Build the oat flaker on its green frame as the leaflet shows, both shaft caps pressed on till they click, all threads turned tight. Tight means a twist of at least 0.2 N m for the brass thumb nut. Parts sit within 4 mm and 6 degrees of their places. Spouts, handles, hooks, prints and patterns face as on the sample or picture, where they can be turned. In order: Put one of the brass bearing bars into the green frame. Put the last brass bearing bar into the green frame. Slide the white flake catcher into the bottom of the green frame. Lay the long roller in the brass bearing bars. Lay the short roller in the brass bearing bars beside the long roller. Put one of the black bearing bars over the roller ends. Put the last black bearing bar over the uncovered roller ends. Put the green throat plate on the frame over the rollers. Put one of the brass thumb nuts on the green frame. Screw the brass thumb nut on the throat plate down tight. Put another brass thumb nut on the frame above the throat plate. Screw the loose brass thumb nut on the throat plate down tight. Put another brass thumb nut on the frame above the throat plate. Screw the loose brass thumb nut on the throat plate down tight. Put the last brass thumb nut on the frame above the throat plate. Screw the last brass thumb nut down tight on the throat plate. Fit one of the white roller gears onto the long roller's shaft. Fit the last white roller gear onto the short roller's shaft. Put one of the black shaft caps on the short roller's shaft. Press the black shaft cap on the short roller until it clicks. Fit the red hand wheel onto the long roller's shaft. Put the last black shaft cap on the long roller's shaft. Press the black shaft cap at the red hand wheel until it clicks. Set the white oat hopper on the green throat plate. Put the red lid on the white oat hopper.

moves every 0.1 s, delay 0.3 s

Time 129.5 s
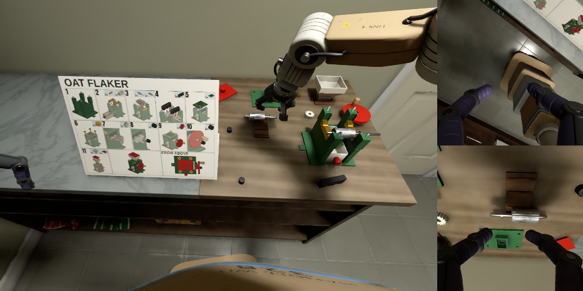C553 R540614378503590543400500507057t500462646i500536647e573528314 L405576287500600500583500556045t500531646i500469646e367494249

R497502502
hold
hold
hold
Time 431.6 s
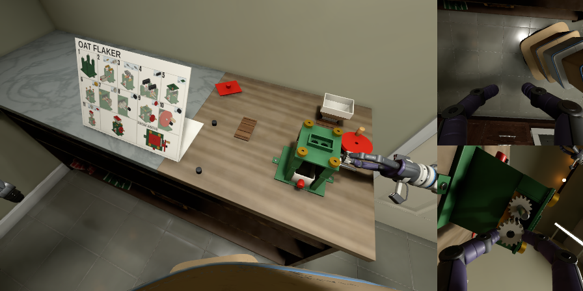C553 R589612326407501537483410460025t500479646i500521646e628565257 L405575287500600500595500469030t500524646i500477646e367494250

R495498500
R497498500
hold
hold
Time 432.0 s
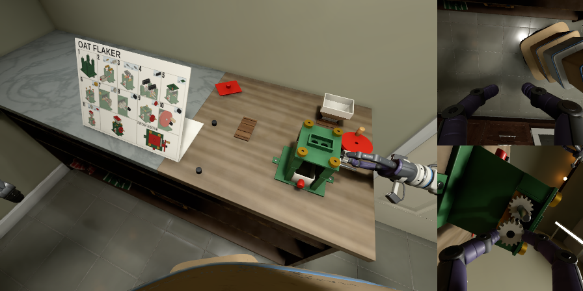C553 R587612326408501538482410460025t500479646i500521646e628566256 L405575287500600500595500469030t500524646i500477646e367494250

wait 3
R498498499
hold
R499498499
hold
hold
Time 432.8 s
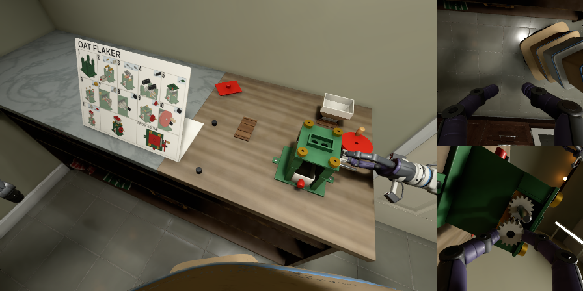C553 R587612327408501538482410460025t500479646i500521646e628566256 L405575287500600500595500469030t500524646i500477646e367494250

R493498502
R488498504
R488498504
R491498502
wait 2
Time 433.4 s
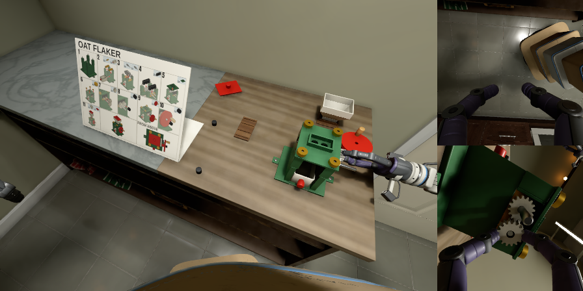C553 R584612328408501538482410461025t500479646i500521646e627566256 L405575287500600500595500469030t500524646i500477646e367494250

R499498499
hold
Rt500512496i500484495
Rt500504499i500494499
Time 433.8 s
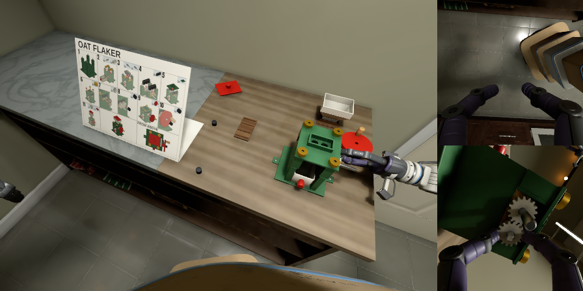C553 R582612328408501538482410460025t500479646i500521646e627566256 L405575287500600500595500469030t500524646i500477646e367494250

Rt500499500i500501500
Rt500497500i500503500
Rt500495500i500505500
hold
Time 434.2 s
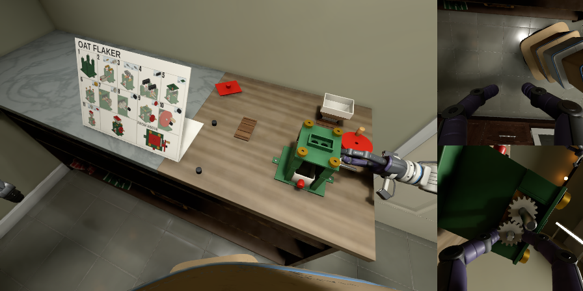C553 R582612329408501538482410460027t500479646i500522646e627566256 L405575287500600500595500469030t500524646i500477646e367494250

Ri500502500
Ri500502500
hold
hold
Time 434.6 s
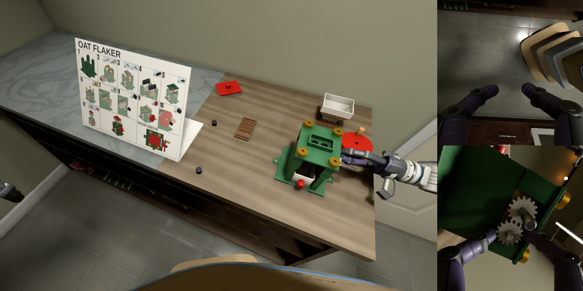C553 R582612329408501538482410460036t500473646i500525646e627566256 L405575287500600500595500469030t500524646i500477646e367494250

R505499496
R512499493i500502500
R515498492t500499500i500501500
R513498493
R507498495
hold
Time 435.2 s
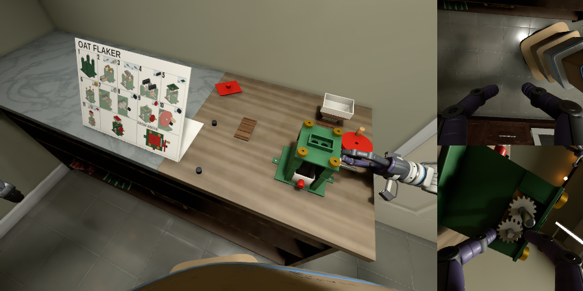C553 R585612327408501538482410460037t500473646i500527646e628566256 L405575287500600500595500469030t500524646i500477646e367494250

hold
R499498499
R500497500t500505500i500496500
R501494503502498496500
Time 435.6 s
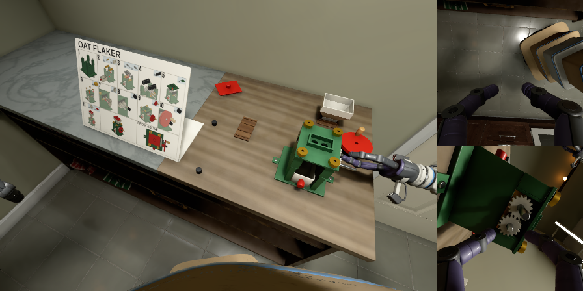C553 R588612326408501538482410460038t500472646i500527646e628565256 L405575287500600500595500469030t500524646i500477646e367494250

R502489506504497491500t500501500i500499500
R503483511507495485500t500504499i500494499
R503478515508493481500t500501500i500500501
R503476518509493479500t500507498i500492498
R503476518509493479500t500499501i500500501
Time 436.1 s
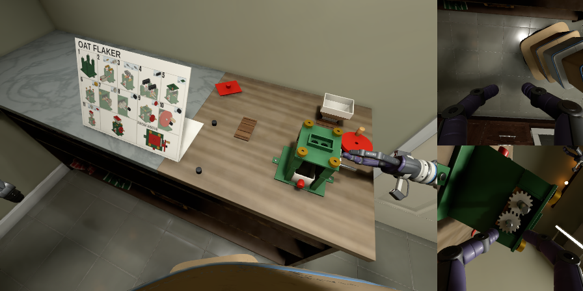C553 R589610327407506536478412458031t500476646i500524646e629562257 L405575287500600500595500469030t500524646i500477646e367494250

R501476518509494478500
R497474520510494476500i500503501
R489475521509495475500
R481476523508496475500
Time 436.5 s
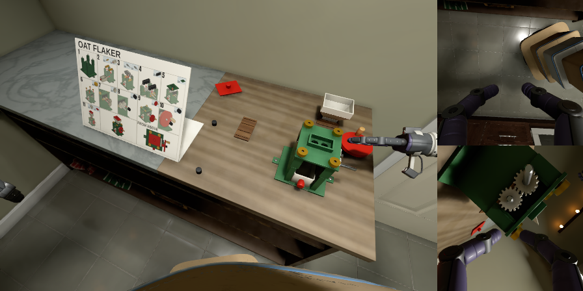C553 R591601336409531529458429443024t500479645i500520646e633544265 L405575287500600500595500469030t500524646i500477646e367494250

R469481525507500477500
R456488525506505481500
R445494524505510485500
R441499522504513490500
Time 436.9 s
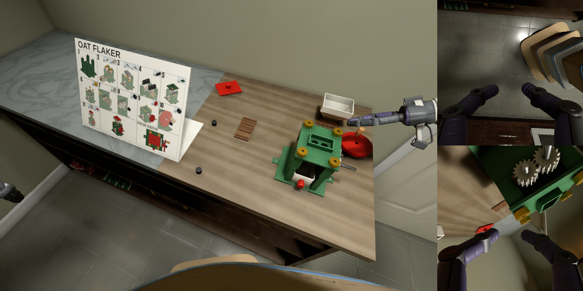C553 R588594344421555528442452434029t500477646i500522647e632538268 L405575287500600500595500469030t500524646i500477646e367494250

R439502520503514493500
R439504519502514494500
R437506519502514494500
R437508518503512494500
